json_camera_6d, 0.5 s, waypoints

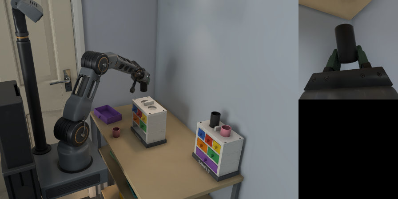R -32 -117 1697, 27 27 93, -93 -17 32, 44. Base. Camera 870, 2 -91 -42
{"arm": {"position": [-0.032, -0.117, 1.697], "rotation": [-0.244, 0.948, -0.205, -0.932, -0.171, 0.320], "gripper": 0.044}, "base": [0.000, 0.000, 0.000]}

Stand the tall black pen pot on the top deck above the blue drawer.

{"arm": {"position": [-0.023, -0.091, 1.519], "rotation": [-0.303, 0.935, -0.186, -0.891, -0.209, 0.403], "gripper": 0.039}, "base": [0.000, 0.000, 0.000]}
